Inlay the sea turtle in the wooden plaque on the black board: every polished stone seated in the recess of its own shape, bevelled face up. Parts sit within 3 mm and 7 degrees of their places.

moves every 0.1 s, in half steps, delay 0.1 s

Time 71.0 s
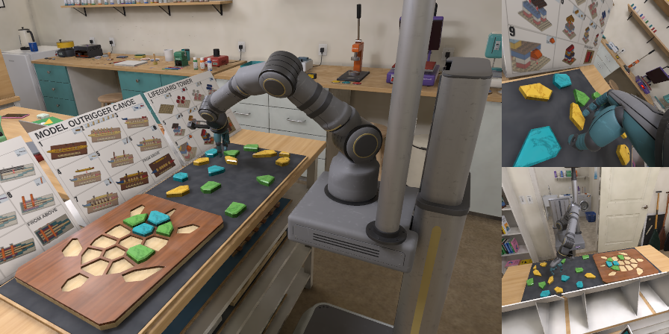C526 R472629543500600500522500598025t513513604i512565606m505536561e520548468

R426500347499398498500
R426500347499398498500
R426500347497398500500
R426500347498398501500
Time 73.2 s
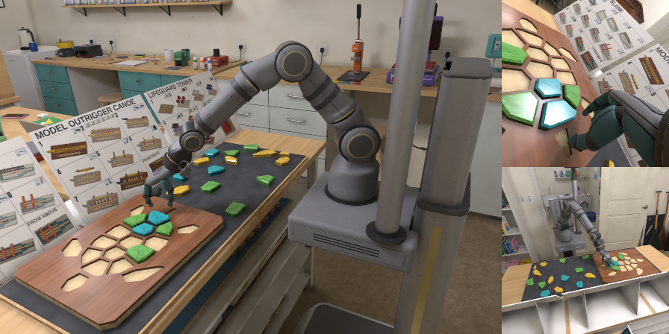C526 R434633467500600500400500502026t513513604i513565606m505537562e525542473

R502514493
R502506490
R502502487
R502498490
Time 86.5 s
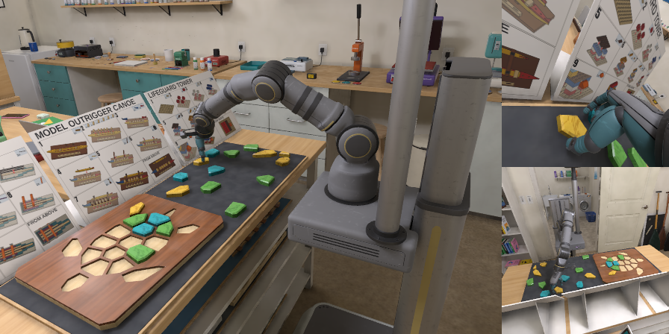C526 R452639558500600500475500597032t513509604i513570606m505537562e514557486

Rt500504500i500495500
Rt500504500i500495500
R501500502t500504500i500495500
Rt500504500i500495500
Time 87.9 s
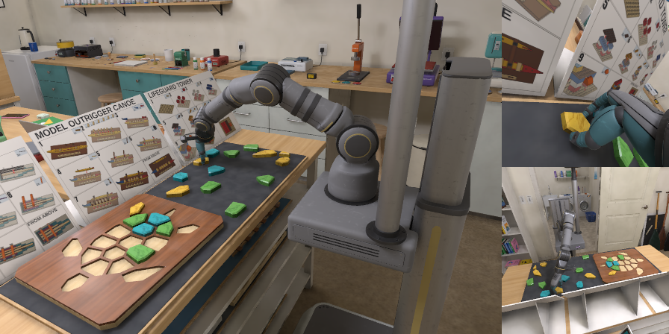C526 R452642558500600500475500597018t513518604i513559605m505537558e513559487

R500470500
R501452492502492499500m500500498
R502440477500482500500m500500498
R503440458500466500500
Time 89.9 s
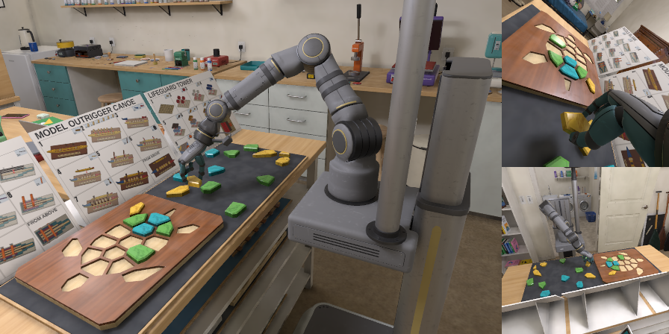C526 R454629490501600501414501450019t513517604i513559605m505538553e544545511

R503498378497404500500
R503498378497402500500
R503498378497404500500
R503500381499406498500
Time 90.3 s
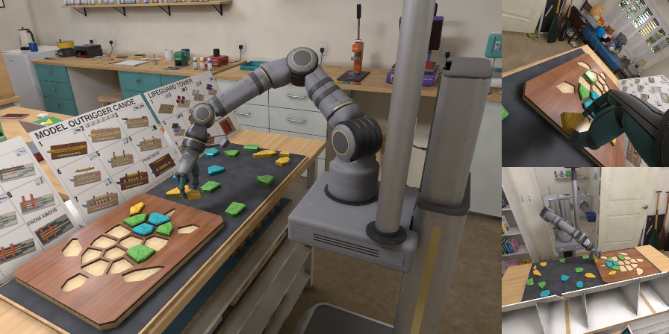C526 R454628470500600501452500412019t513517604i513559605m505538553e535555515

R502500390499414498500
R504508407500426500500
R504522428500444500500
R504532452500462500500
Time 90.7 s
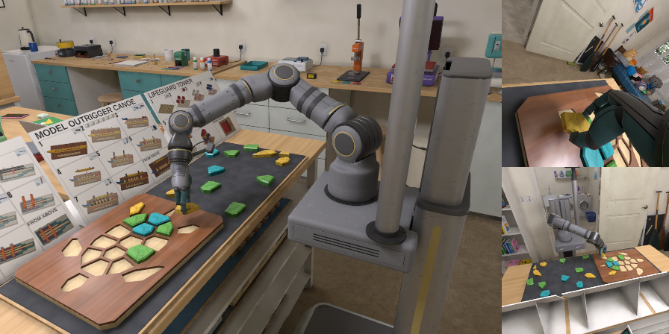C526 R455629451500600500504500400019t513517604i513559605m505538553e519566507

R502532475
R501526492
R502514499
hold
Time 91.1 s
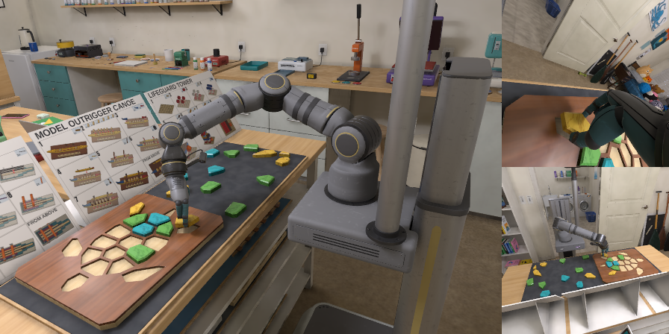C526 R455634446500600500516500401019t513517604i513559605m505538553e516569505

hold
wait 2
R500498500500498500500
R500504500500500500500
R500514500500502500500
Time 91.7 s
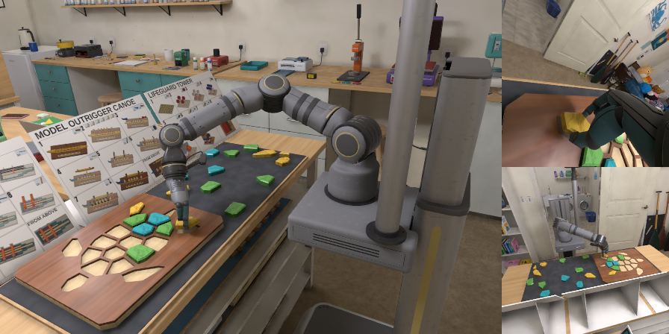C526 R455635446500600500517500401019t513517604i513559605m505538553e516570505

R500518503
R500516500
R501510502
R504506502500498500500
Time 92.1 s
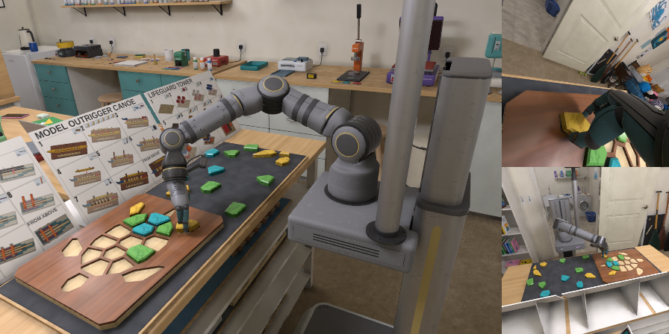C526 R455637446500600500515500401019t513517604i513559605m505538553e515570505

R503504503
R500502506500502500500
R498500504500504500500
R498500501
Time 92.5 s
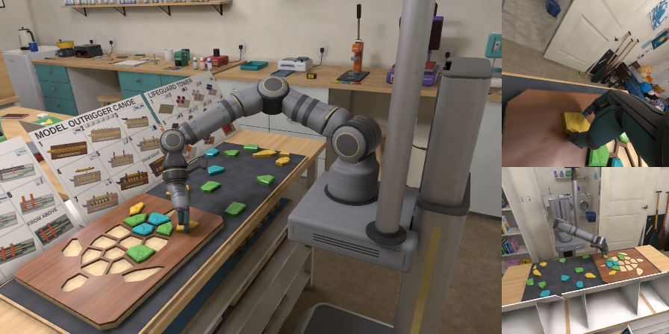C526 R455638446500600500516500401019t513517604i513559605m505538553e515571505

R500500500500500500500
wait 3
Rt501507499i501493499
R501498502t500501500i500500501
R501496502t500499500i500501500
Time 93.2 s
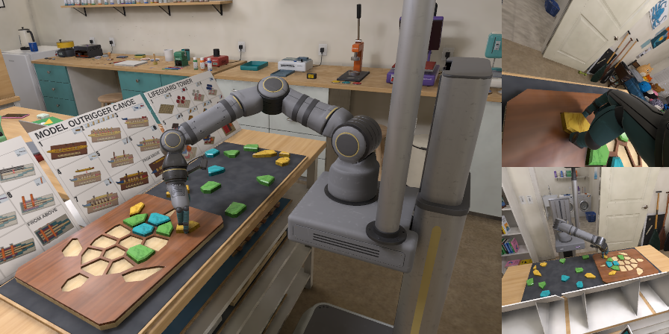C526 R455638446500600500515500401019t513517605i513559605m505538553e515571505

R501492502t500499500i500501500
R501476502t500498500i500502500
R502458506t500497500i500502500
R504448523500504500500t500492500i500509500m500499503
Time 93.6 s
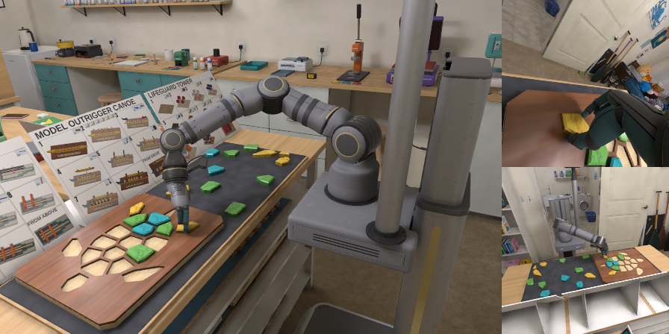C526 R455637446500600500515500401022t513515605i513561606m505538553e515570505

R508448546500506500500t500488500i500513500m500500505
R513462579500512500500t500485500i500517500m500500505
R517478609500516500500t500488500i500513500m500500505
R521490638498522501500i500508499m500499504
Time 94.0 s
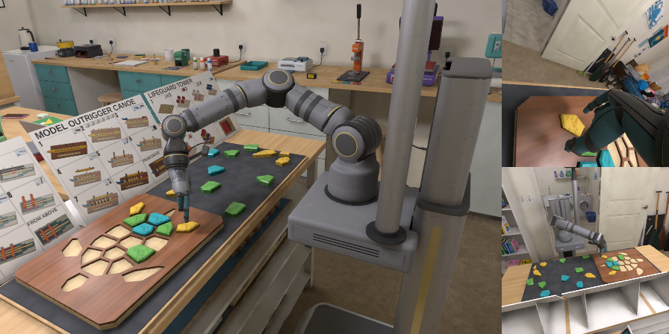C526 R456629454500600500511500401044t512501605i513578606m505537558e522565510

R524496659498524501500m500499503e574496568
R526500671500526500500m500500502
R528502674500526500500
R527512667502524499500
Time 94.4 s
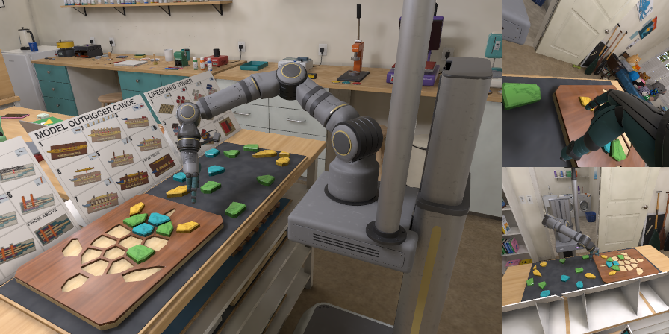C526 R459628476499600500499500400051t512496605i513583605m505536562e531564518

R524526651502522499500
R519538621500518497500
R515544588500514500500
R509542553
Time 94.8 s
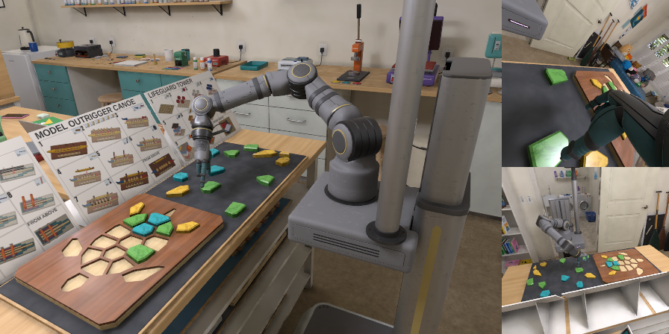C526 R463631500500600500487500401051t512496605i513583605m505537562e539566525

R505536527
hold
hold
R500502500
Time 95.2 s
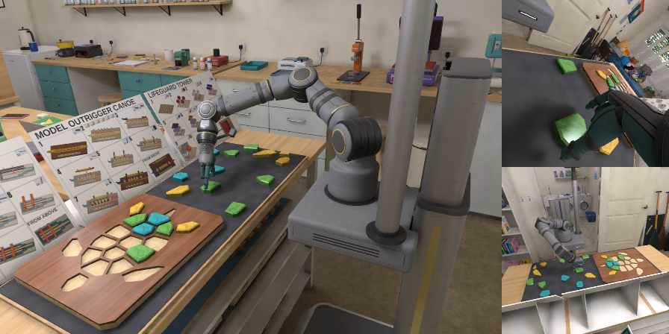C526 R464638507500600500483500401051t512496605i513583605m505537562e541569527

hold
hold
R500518500t500504500i500494500
R500532500
R500532500i500495500
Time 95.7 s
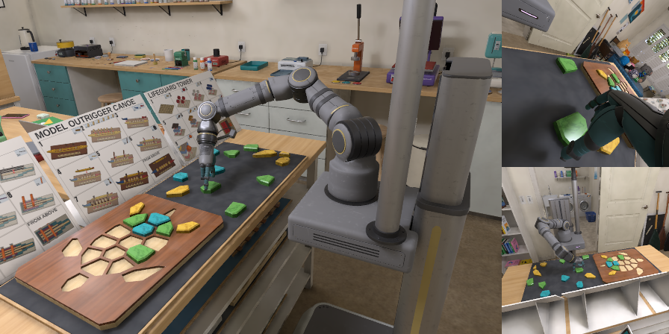C526 R464638507499600500483500401049t513497605i513581605m505537562e540570527

Rt500503500i500495500
Rt500503500i500495500
Rt500503500i500495500
Rt500503500i500495500
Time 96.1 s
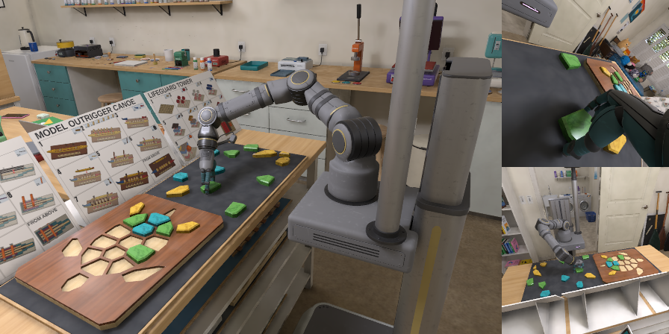C526 R464642507500600500483500401041t513501605i513574605m505537562e540572527

Rt500503500i500499500
Rt500503500i500501500
Rt500499500i500498500
Rt500505500i500492500m500500499
Rt501510500i501486499m500500497
Rt501513500i501486499
Rt501514499i501486498m500500497
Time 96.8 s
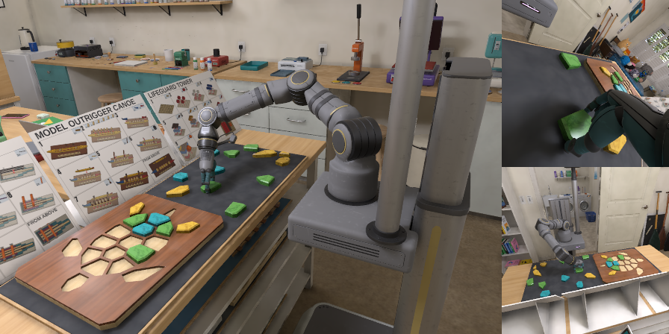C526 R464643507500600500483500401036t513505605i513569605m505537560e540572527

Rm500500497
hold
Rm500500497
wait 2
R500478500m500500498
R499460496502504499500
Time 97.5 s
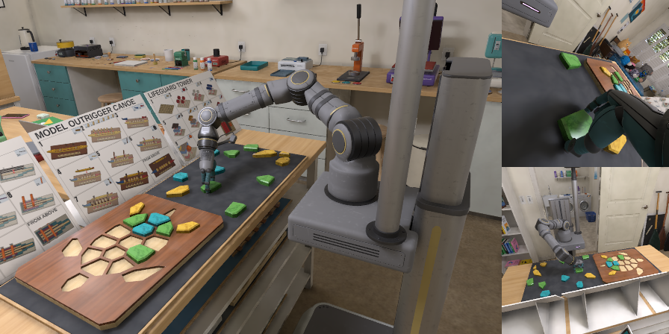C526 R464643507500600500483500401036t513505605i513568605m505537555e540572527

R494442481500512500500
R487438464500522500500m500501499
R478440437499536498500e515452484
R468448411499550498500
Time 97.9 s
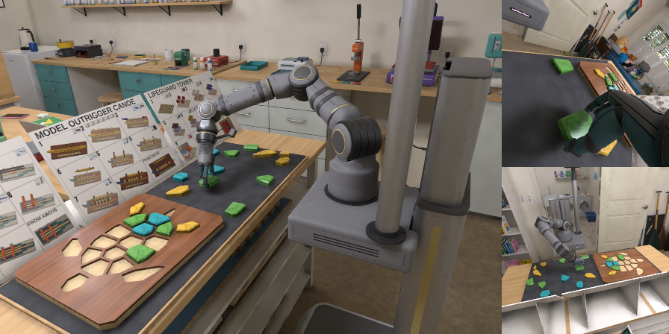C526 R463635505500600500478500402036t513505605i513568605m505537553e541567526

R459464388500564500500
R453480369498574501500
R450490359498580501500
R450498356498584501500
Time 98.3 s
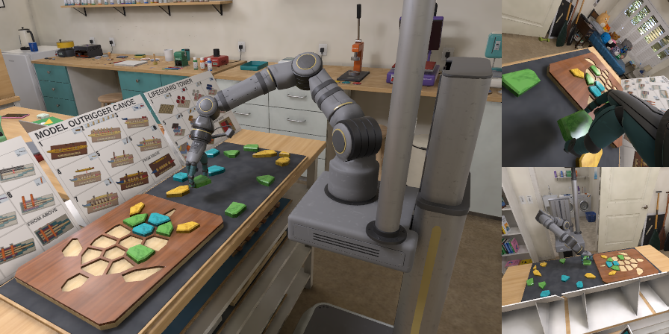C526 R457629489501600501448501414036t513505605i513568605m505538553e542557521

R448500354500586500500
R448500357501584502500
R450496369500578503500e460440318
R454490379500572506500e470462325
